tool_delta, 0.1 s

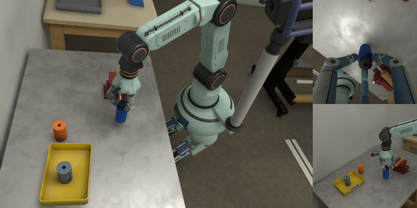R 19 690 604, 0 100 -1, -50 1 87, 37, tips 0 -27 147, 23 14 146, -23 13 147. Base. Camera 828, 15 73 66, 98 -20 0

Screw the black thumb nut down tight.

R500501499500500445500t500500500i499500500m500500500 B500500500
